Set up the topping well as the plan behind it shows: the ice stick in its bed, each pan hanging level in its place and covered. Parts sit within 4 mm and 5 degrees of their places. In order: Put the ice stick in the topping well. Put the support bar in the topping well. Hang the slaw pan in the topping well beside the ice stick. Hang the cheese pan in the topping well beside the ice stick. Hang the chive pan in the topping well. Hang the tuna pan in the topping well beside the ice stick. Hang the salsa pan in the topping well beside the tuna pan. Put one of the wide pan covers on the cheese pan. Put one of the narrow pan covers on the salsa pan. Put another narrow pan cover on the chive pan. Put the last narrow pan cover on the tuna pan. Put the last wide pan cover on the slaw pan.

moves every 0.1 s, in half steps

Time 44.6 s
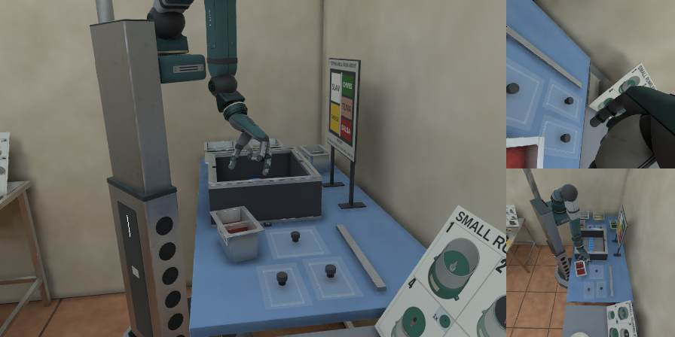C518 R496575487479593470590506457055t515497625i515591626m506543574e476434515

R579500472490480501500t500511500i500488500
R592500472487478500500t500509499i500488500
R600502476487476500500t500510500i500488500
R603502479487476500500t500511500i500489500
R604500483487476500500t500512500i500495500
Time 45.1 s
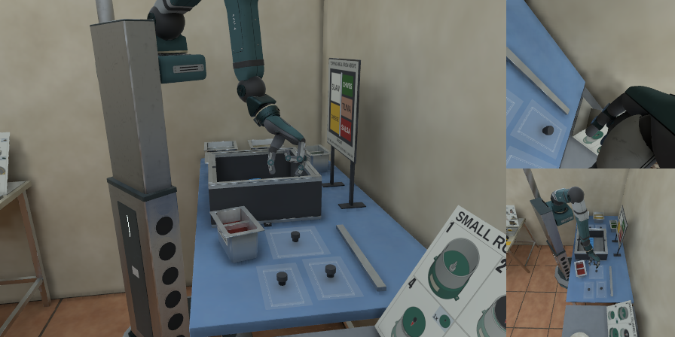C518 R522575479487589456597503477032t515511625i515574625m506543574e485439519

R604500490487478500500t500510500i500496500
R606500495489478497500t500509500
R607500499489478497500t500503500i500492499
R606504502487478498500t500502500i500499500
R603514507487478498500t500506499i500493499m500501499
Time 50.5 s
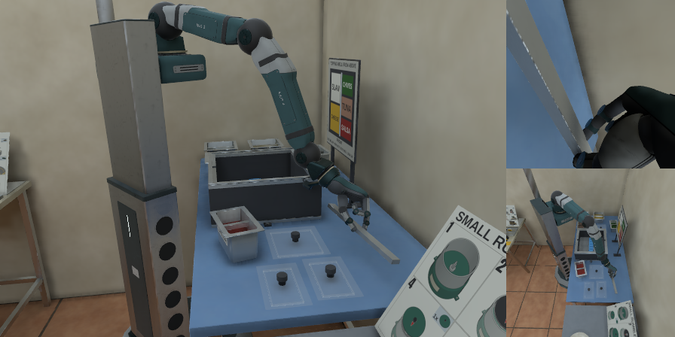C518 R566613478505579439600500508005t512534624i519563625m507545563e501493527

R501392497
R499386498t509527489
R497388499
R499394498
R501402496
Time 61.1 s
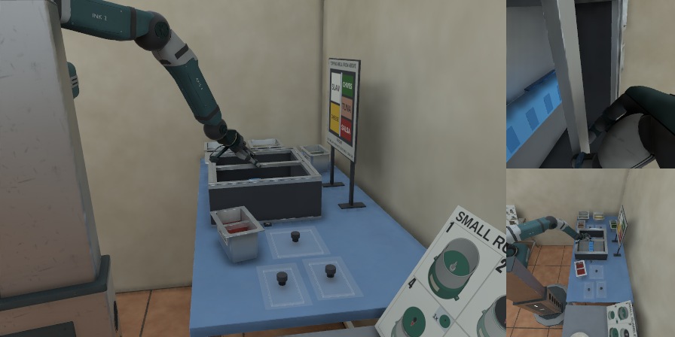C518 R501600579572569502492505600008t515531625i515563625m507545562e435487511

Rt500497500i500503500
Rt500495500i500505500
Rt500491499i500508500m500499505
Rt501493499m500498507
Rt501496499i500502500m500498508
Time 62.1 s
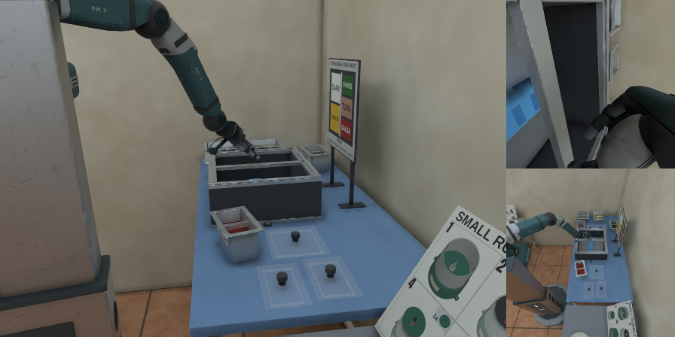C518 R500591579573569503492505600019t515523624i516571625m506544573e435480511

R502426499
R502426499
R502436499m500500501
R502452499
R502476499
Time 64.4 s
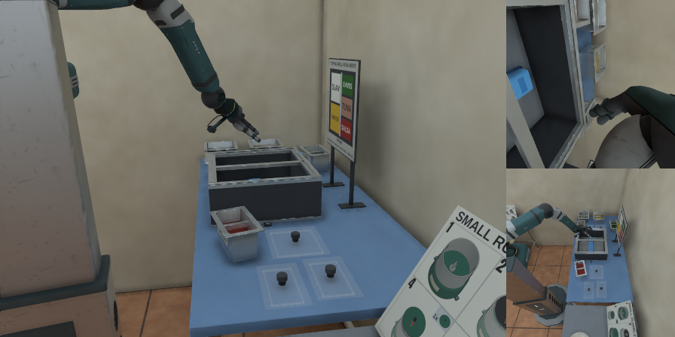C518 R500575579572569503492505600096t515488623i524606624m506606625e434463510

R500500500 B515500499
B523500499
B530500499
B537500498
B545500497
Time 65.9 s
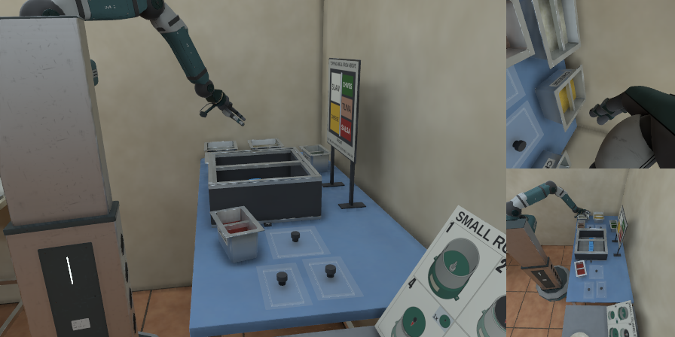C518 R485575657572569499496505600096t515488623i524606624m506606625e417463587

B570500495
B567500494
B563500494
B559500495
B554500495
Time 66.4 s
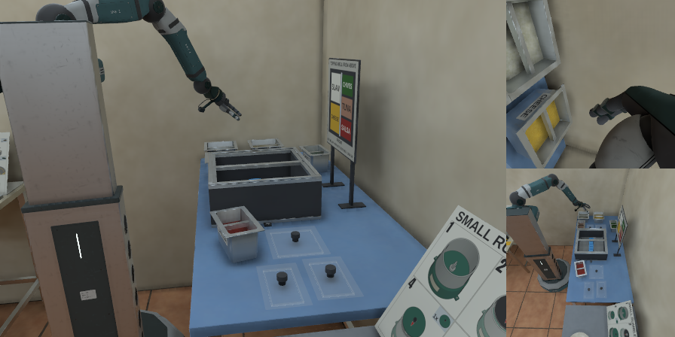C518 R480575688572569498498505600096t515488623i524606624m506606625e410463621

B548500496
B542500496
B534500497
B527500498
B519500499
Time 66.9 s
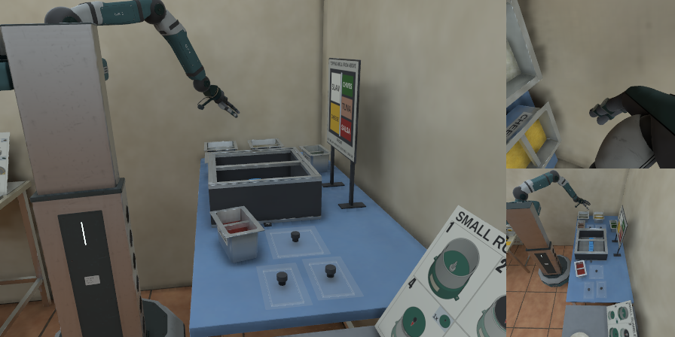C518 R478575705572569497499505600096t515488623i524606624m506606625e407463640

B512500499
hold
hold
hold
hold
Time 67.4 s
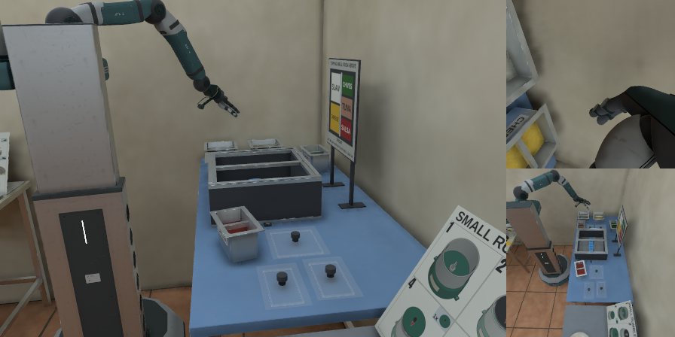C518 R478575706572569497500505600096t515488623i524606624m506606625e407463643

hold
hold
hold
hold
hold
hold
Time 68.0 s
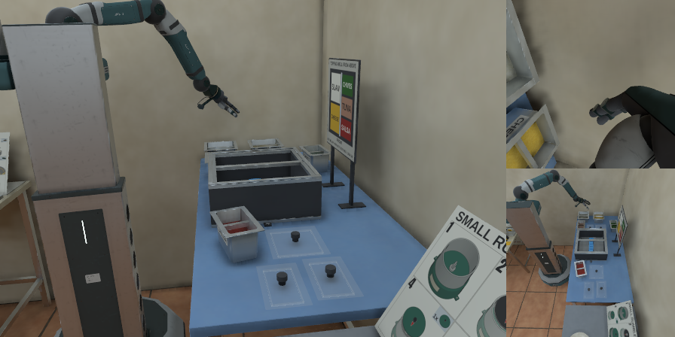C518 R478575707572569497499505600096t515488623i524606624m506606625e406463643

hold
hold
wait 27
R482500504501498502500t500504501i500498501m500497500
R461500508500498506500t500517501i500488501m500487500
R437504512499496509500
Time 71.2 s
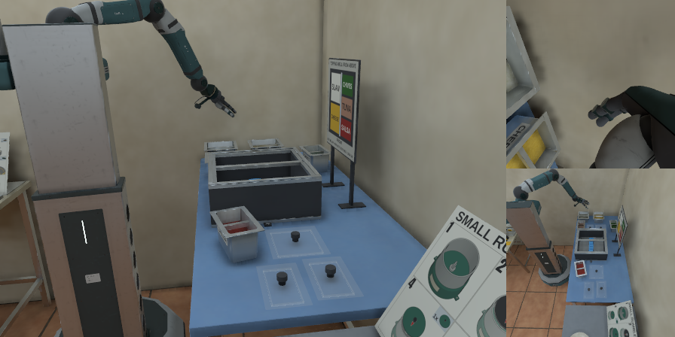C518 R472575708570571498498505600086t515497624i523598626m506598625e405461644

R424514512499496511500t500514500i500488500m500487500
R422534513499496511500t500513500i500489499m500487500
R432556509499496511500t500515500i500488500m500488500
R456580506t500515500i500488500m500488500
R482592502499498503500t500512500i500487500m500488500
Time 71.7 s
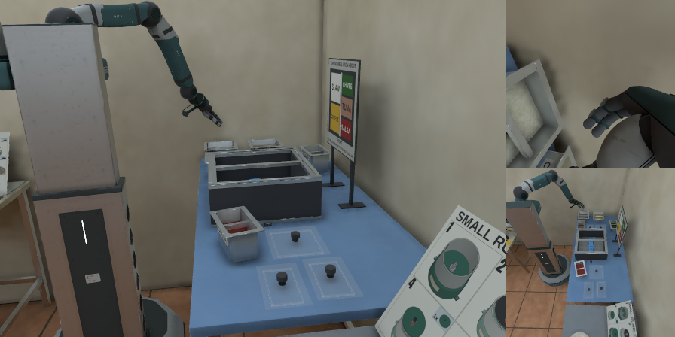C518 R456589710565576500495505600047t515519624i523581625m506580625e400465649

R494590502t500508500i500488500m500488500
R498580501t500501500i500495500m500495500
R496564501t500501500i500496500m500495500
R496546501t500501500i500499500m500499500
R498524501t501511498i500494499m500495499
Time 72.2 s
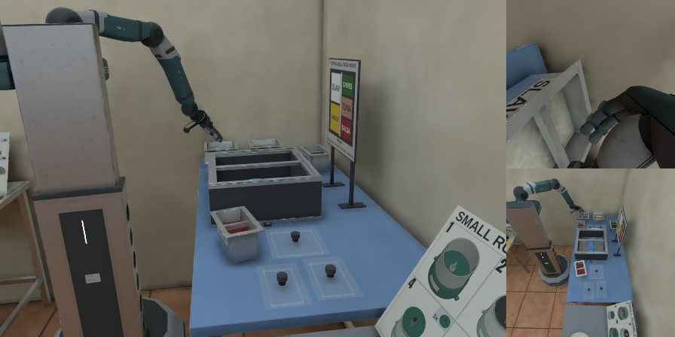C518 R456607710565576499494506600032t515523624i523571625m506570625e401484650

Rt500504500i500498500m500498500
Rt501512497i500493499m500493498
R498500501t499495501i500501501m500501501
R498502501
R500514500
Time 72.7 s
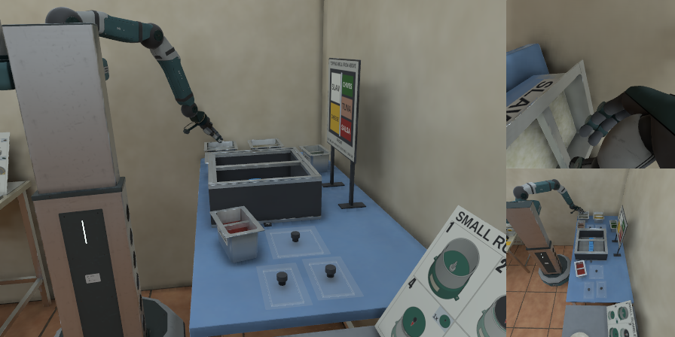C518 R456607710565576500494505600027t515526624i523569626m506568625e400485650

R500528500
R500536500
R500536500
R500534500
R500530500
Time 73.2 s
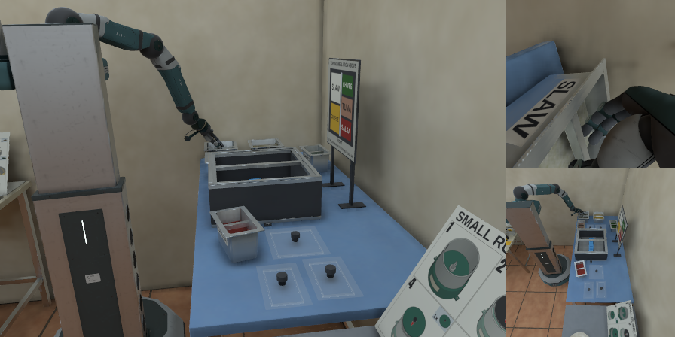C518 R456617710565576499494506600030t515524624i523569626m506569625e400495649

R498518501
R498506501
hold
Rt501505500i501494500m500495500
hold
R500502500t500505500i501494500m500494500
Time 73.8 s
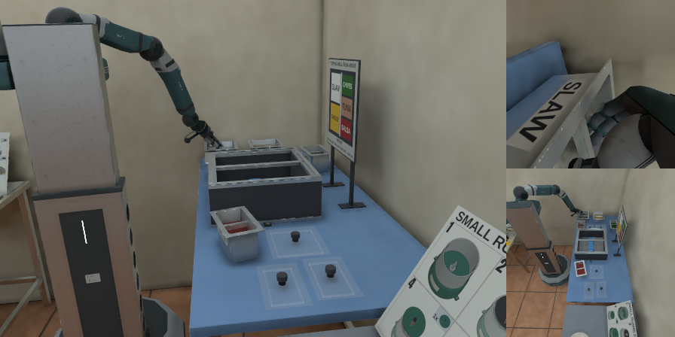C518 R456618710565576500494505600023t515527624i524565626m506566626e399497648

Rt500504500i500494500m500494500
Rt500504500i500494500m500495500
Rt500504500i500494500m500494500
Rt500504500i500493500m500494500
Rt500504500i500494500m500494500
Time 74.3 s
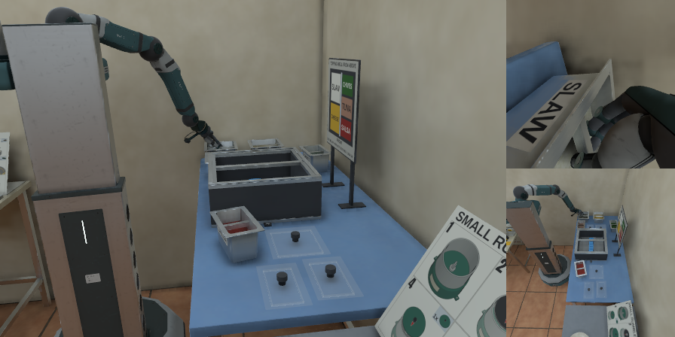C518 R456618711565576500494505600010t515532624i524557626m506558626e399497648

Rt500500499i500496499m500499499
Rt501510497i499495497m500495497
Rt502520493i498491496m499491495
Rt503527490i497488495m499488494
Rt503525490i497488495m499488494
Rt503525490i497487495m499487494
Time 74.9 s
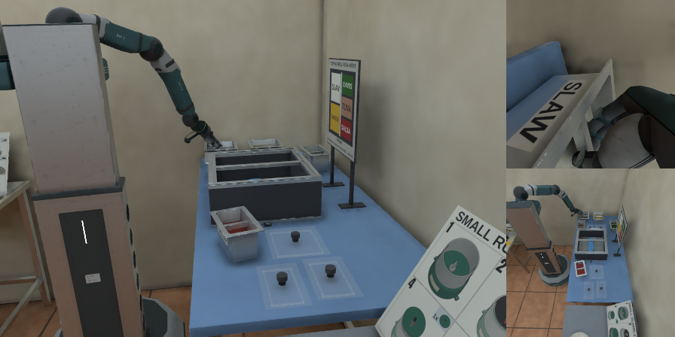C518 R456618710565576500494505600006t515535624i523555625m507556625e399497648

hold
Rt503522491i498488495m499488494
Rt503524490i498487494m499487493
R502498499t503521492i498489495m499489494
R499482498t502520493i498490496m498489495
R499464498t502522491i497488495m498488494
R503444503t502525490i497486495m499487494
R501432502i497486494
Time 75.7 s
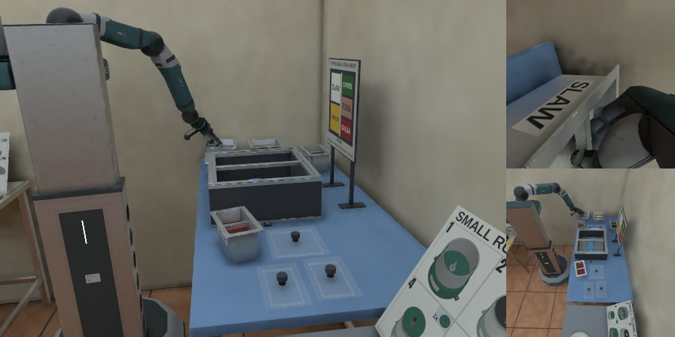C518 R456613710565576500494506600005t517535624i524556626m506555625e400491649

R498424501t500524490i497485494
R500418500i496484493m498489494
R500408500
R502396499
R501394497
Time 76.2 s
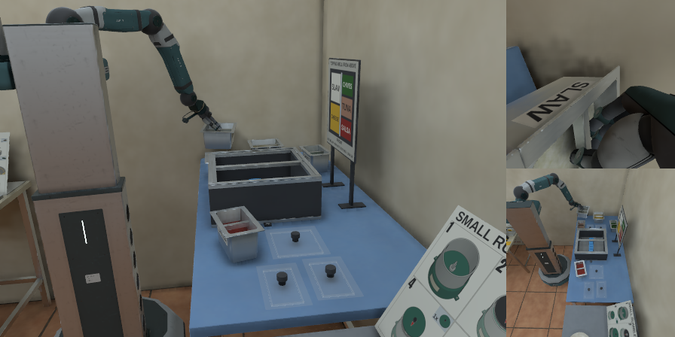C518 R456592711565576500494505600005t518535624i524556626m505555625e400469650

R501404497
R499422498t498524490
R500442500
R502466499
hold
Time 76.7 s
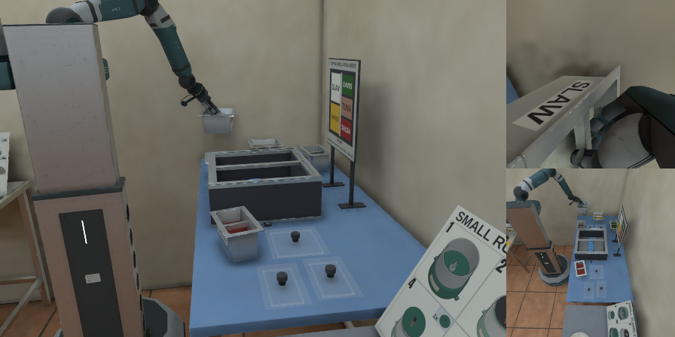C518 R456575710565576500494506600005t518535624i524556626m505555625e399454648

R499494498
Rt497524490m501490495
hold
B495500502
B487500506
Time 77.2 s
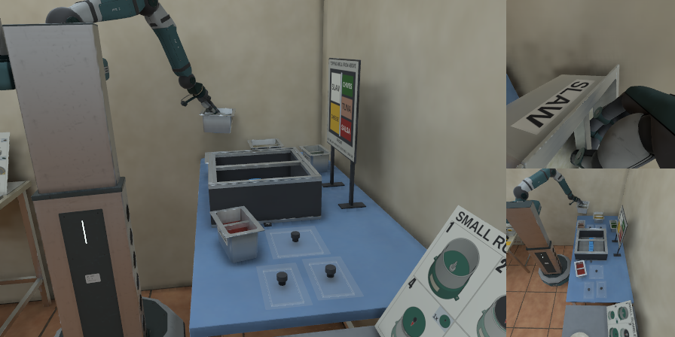C518 R456575710565576500494506600005t517535624i524556626m507555625e399454647

B477500510
B467500515
B458499519
B450499523
B444499524
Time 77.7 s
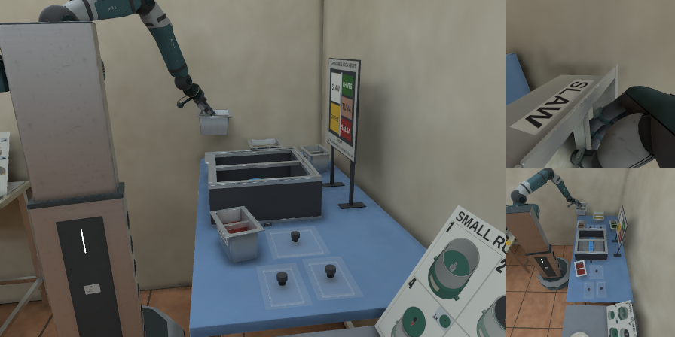C518 R452575698565576503488506599005t517535624i524556626m507555625e398454632

B438499527
B434498530
B431498531
Rt496524490 B430498530
R497494499 B430498530
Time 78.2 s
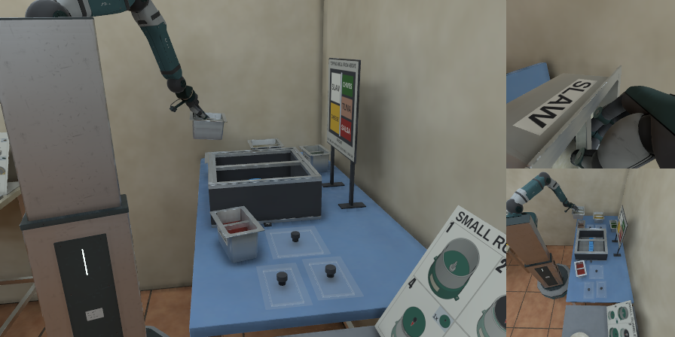C518 R446575674564576510478506597005t517535624i524556626m507555625e400454602

B432498530
B435498528
B439498526
B444499524
B450499521
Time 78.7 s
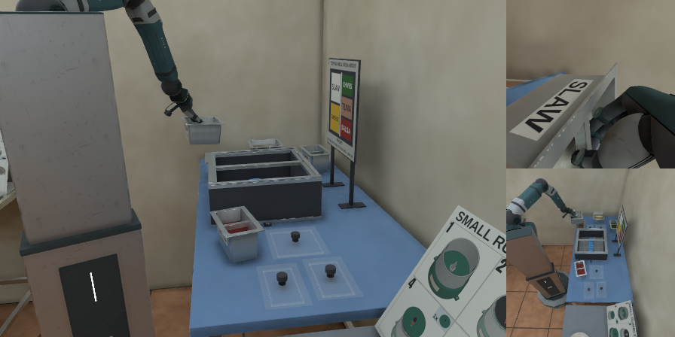C518 R443575650563576517468505594005t516535624i524556626m507556625e405454575

B459499518
R498494501 B468499514
B477500509
B486500505
B495500500
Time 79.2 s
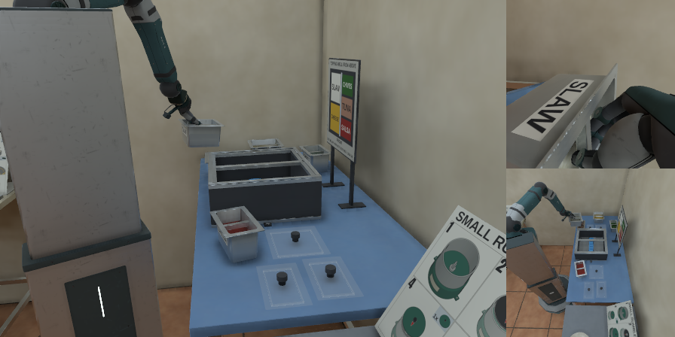C518 R443575639562576520463505593006t516535624i524556626m507556625e408454562

B500500492
B501500479
R501494497 B501500466
B501500454
B500500443
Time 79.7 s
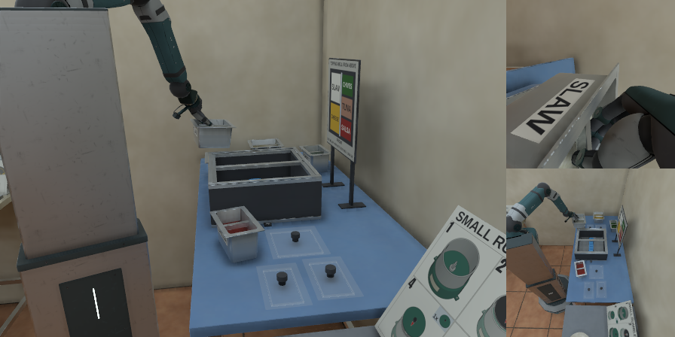C518 R458575633563576514472506596006t516535624i524556626m507556625e417454560

R499494498 B500500435
B501500429
B501500424
R499494498 B501500422
B500500422
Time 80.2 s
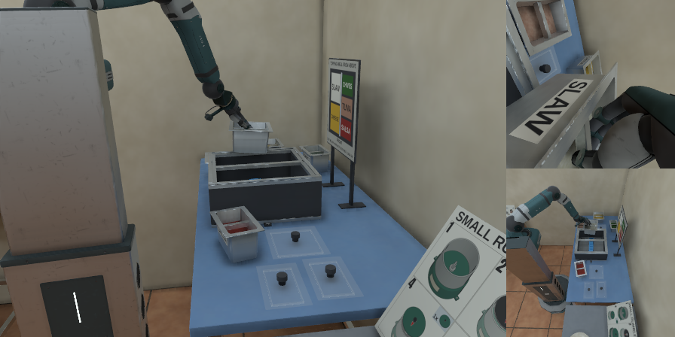C518 R498575609565576497498506600006t516535624i524556626m507556625e439455549

B500500424
B501500428
B501500435
B500500444
B500500454
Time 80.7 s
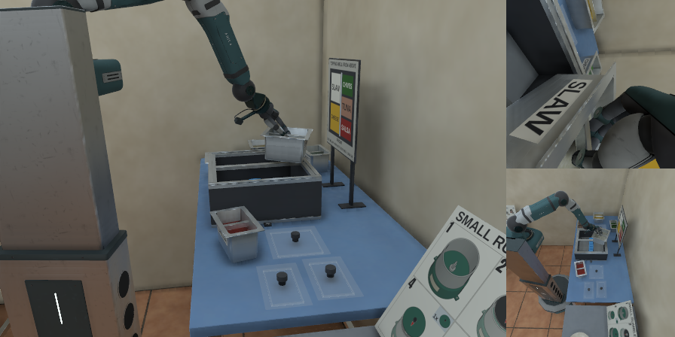C518 R529575577562576481523506597006t516535624i524556626m507556625e456455534

R496492499 B501500465
B500500477
B500500490
R496492501
hold
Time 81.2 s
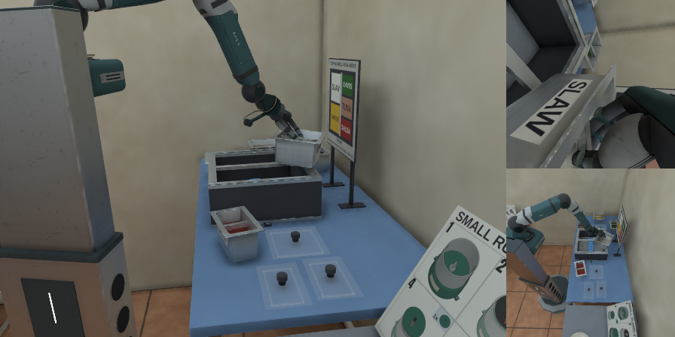C518 R536575566560576476530506595006t515535624i524556626m507556625e460455529

hold
hold
hold
R481494512500496500500
R461494527499492498500
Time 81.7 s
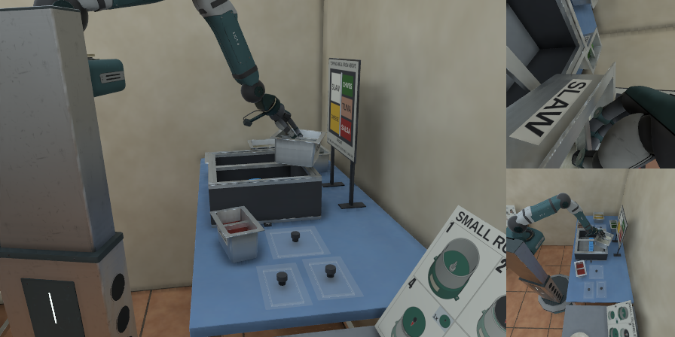C518 R535575568561576477529506595006t515535624i524556626m507556625e460454529

R440494542501488497500
R426494551501486497500
R415494557501482497500
R409494557501480497500
R404494554501480497500t499524490
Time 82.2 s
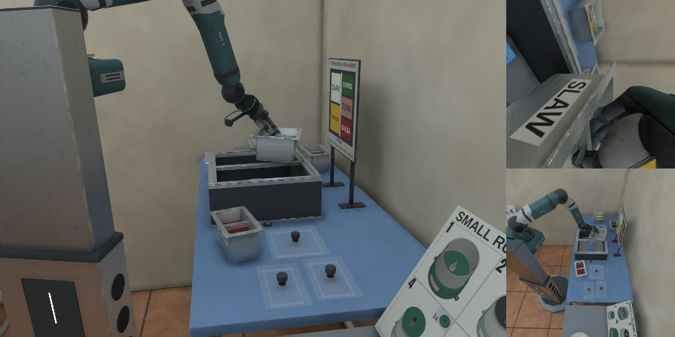C518 R516575582565575487515504599006t515535624i524556626m507556625e453451538

R401494551501480497500
R400494547501480497500
R398494543501480497500
R403496538501482497500
R409496531501482497500
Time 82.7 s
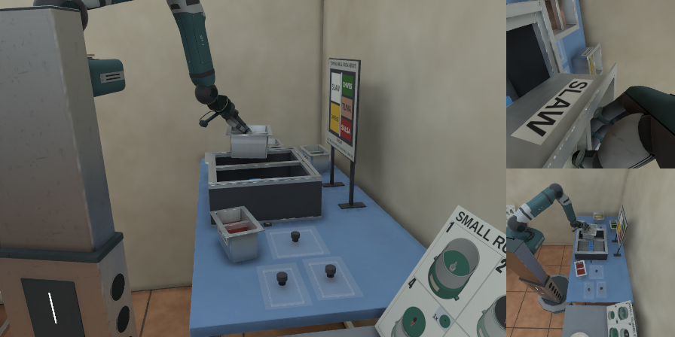C518 R491575594569573500497503600006t515535624i524556626m507556625e442448548

R426496524502486499500
R446498515502490499500
R469518508
R488538502500498500500
R496552499
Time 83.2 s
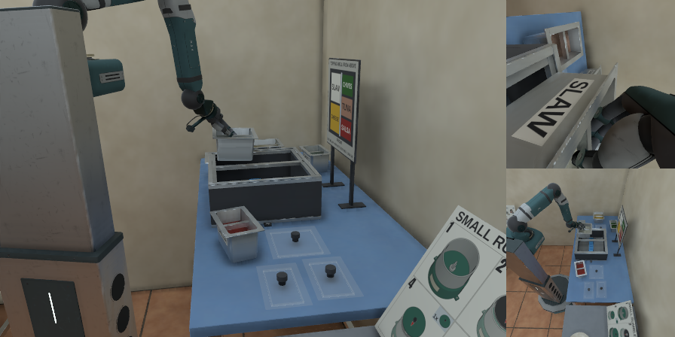C518 R479580598569572506489502599006t515535624i524556626m507556626e438452553

R496556501
R494556500
R494554500
R496548499
R496540499500498500500
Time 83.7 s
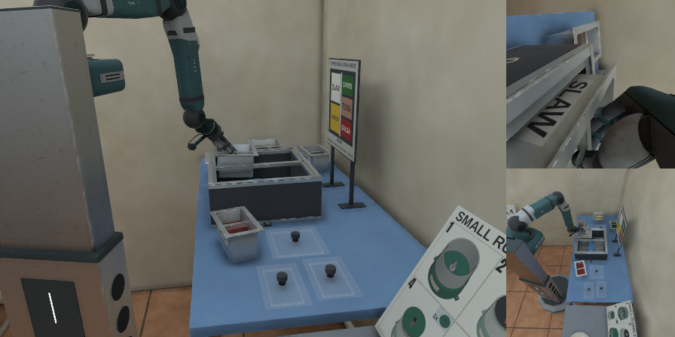C518 R479596599569572506489502599006t515535624i524556626m507556626e440467555

R496520499
R496502499
hold
hold
hold
